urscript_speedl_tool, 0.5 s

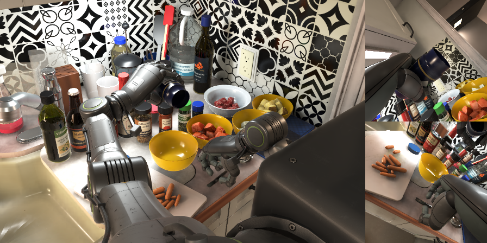R 110 751 789, 0 100 0, -70 0 71, 12, tips 21 35 128, 21 77 129, 7 51 89, -12 48 78, -25 46 71. L -3 562 950, 64 48 60, -36 87 -32, 3, tips 17 -39 145, 26 -65 146, 6 -54 145, -15 -65 143, -33 -93 130. Camera 759, 1 58 81, 100 -2 0

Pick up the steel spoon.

speedl(in_tool([0.001, 0.001, 0.013, 0.00, 0.00, 0.00]), a=5) # right
rq_move(228) # right
set_thumb([0.000, 0.000, 0.000]) # right
set_index([0.000, 0.000, 0.000]) # right
set_middle([0.000, 0.000, 0.000]) # right
set_ring([0.000, 0.000, 0.000]) # right
set_little([0.000, 0.000, 0.000]) # right
speedl(in_tool([0.000, 0.000, 0.000, 0.00, 0.00, 0.00]), a=5) # left
rq_move(255) # left
set_thumb([0.000, 0.000, 0.000]) # left
set_index([0.000, 0.000, 0.000]) # left
set_middle([0.000, 0.000, 0.000]) # left
set_ring([0.000, 0.000, 0.000]) # left
set_little([0.000, 0.000, 0.000]) # left
